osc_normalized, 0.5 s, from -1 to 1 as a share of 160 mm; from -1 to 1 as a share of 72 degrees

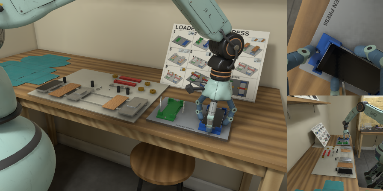R 401 -433 29, -5 0 -100, 100 0 -5, 76, tips 0 -46 147, 39 23 147, -40 23 147. Base. Camera -289 -496 424, 83 37 -42, 42 -91 3

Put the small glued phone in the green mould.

[0.000, 0.004, 0.238, 0.000, 0.000, 0.000, 0.07, 0.000, 0.040, -0.006, -0.042, -0.023, -0.006, 0.044, -0.023, -0.006, 0.000, 0.000, 0.000]
